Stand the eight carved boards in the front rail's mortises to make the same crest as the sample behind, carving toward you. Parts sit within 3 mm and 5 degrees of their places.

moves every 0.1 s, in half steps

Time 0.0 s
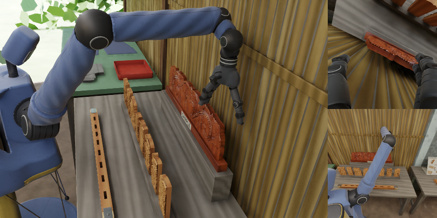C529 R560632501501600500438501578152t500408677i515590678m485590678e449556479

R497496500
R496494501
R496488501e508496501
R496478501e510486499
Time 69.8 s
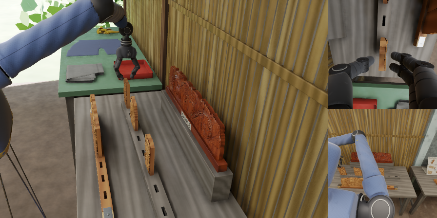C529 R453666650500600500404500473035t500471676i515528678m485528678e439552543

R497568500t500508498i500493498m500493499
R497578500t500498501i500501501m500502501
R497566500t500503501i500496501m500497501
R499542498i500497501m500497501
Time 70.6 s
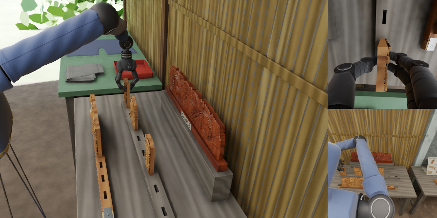C529 R453683650500600500404500473018t500479677i515519679m485520678e442563545

Rt500501499i500498499m500499499
Rt500510496i500491497m500492497
Rt500519492i500485494m500486494
Rt500524489i500481492m500482493
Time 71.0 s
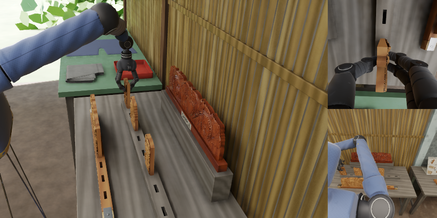C529 R453683650500600500404500473015t500480676i515518678m485518678e442563545

hold
Rt500523489i500480492m500482493
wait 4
R499498498
R499498496
hold
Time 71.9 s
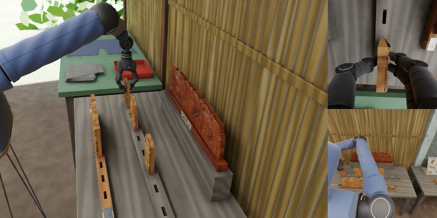C529 R453683650500600500404500473014t500481676i515518678m485518678e443563545

hold
hold
R497476500
R497454500
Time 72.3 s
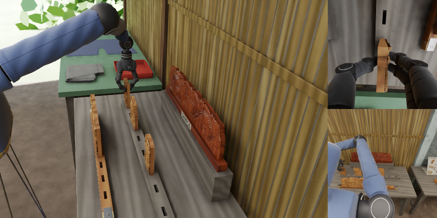C529 R453682650500600500404500473014t500481676i515518678m485518678e442562544

R492440497e487466498
R479444491e489466493
R457458484e497472487
R440476473
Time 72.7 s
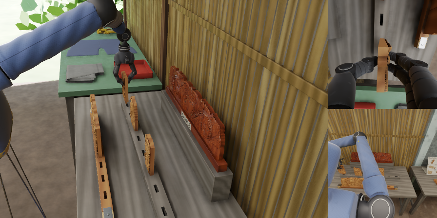C529 R449671648500600500404500473014t500481676i515518678m485518678e441555542

R443490449
R455494426
R476496402
R493496387e550486407
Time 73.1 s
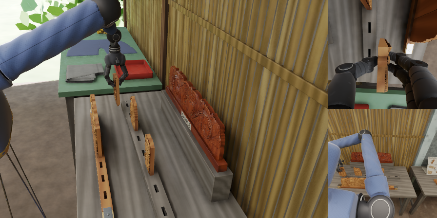C529 R440670634501600501404501473014t500482676i515518678m485518678e448551529

R509496382e547486401
R515498382e545488398
R519498384
R519498384
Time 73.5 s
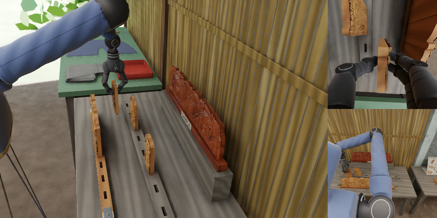C529 R442670613500600501404501473014t500482676i515518678m485518678e457547507

R519496384
R517496385e525492397
R519496384e519490397
R517498385e517494393
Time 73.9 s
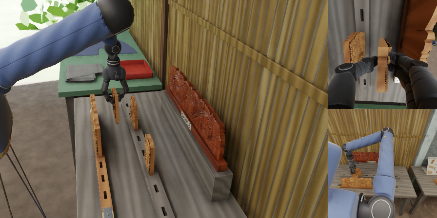C529 R446670588500600501404501473014t500482676i515518678m485518678e463545484

R517498388e515500392
R519496387e510502389
R519496387e506502387
R517498385e502504385
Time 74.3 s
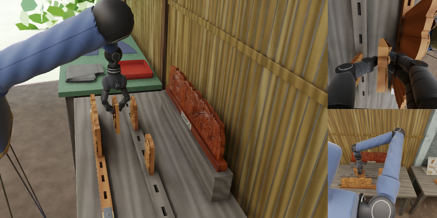C529 R450670564500600501404500473014t500482676i515518678m485518678e465545460

R516496386e495504386
R517496385e491508382
R516496386e485510381
R514496388e481512382
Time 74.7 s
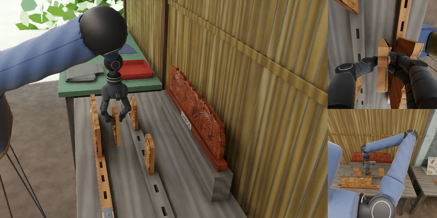C529 R454670536500600501404500473014t500482676i515518678m485518678e463546435

R509498387e476514383
R500498392e472516387
R481498411e474516409
R462498435e480512433
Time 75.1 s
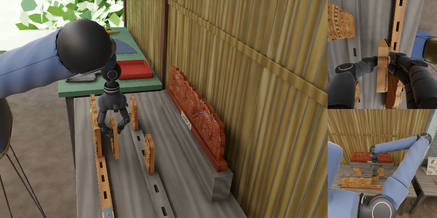C529 R454671514500600501404500473014t500482676i515518678m485518678e457549412

R442504463e488506468
R429510485e498504491
R439516494e504508502
R459518498
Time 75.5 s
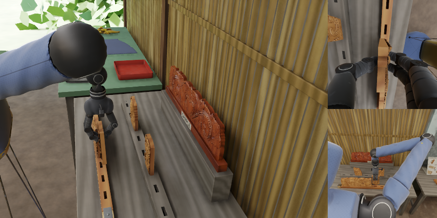C529 R442673509500600500404500473014t500482676i515518678m485518678e456549409

R480512498
hold
hold
hold
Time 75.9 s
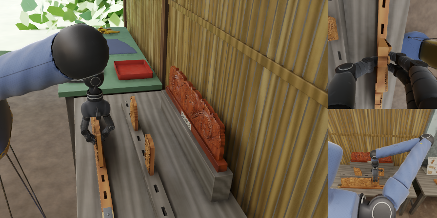C529 R440675508500600500404500473014t500482676i515518678m485518678e456550409

hold
R497498503
hold
R497500505
hold
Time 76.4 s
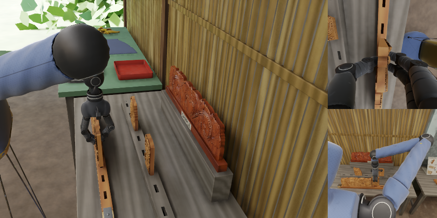C529 R440675509500600500404500473014t500482676i515518678m485518678e457550410

hold
hold
hold
R497498505
R498502510
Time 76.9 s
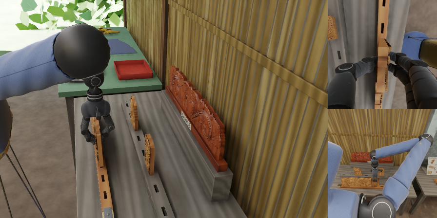C529 R440676509500600500404500473014t500482676i515518678m485518678e457550411

R498506507
R498508504
R497508500
R497508500
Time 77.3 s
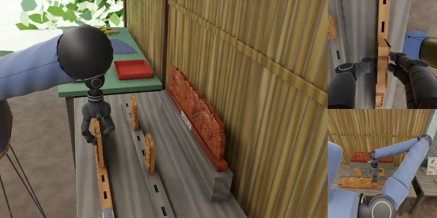C529 R440678510500600500404500473014t500482676i515518678m485518678e458552412

R496508501
R497508503
R497508503
R498508501
